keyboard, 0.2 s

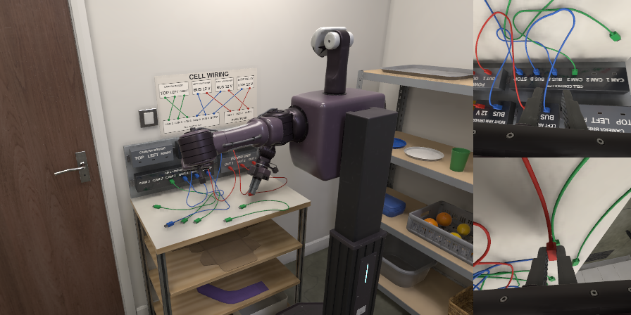R 60 735 1436, -38 80 -46, 59 -18 -79, 12. L -198 580 1339, -22 64 73, -96 0 -28, 26. Base. Camera 792, -1 36 93, 100 2 0

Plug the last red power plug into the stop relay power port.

R> d7 r19 w14 i1 e5 x12
